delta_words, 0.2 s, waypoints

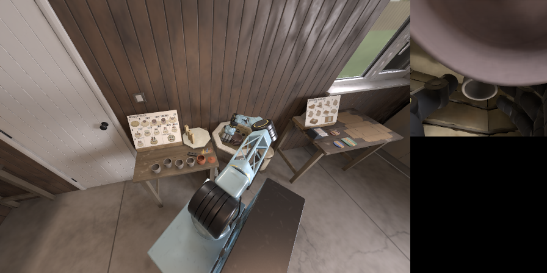R 201 1022 972, -30 95 6, -22 0 -98, 56, tips 0 -40 176, 30 38 178, 0 39 178, -30 38 178. Base. Head -52 46. Camera 1032, 0 72 69, 100 0 0

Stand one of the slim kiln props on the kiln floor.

R up 30 tipaway 1 tipright 1 close 1t500500500i500500500m500500500r500500500 B500500500 E503500
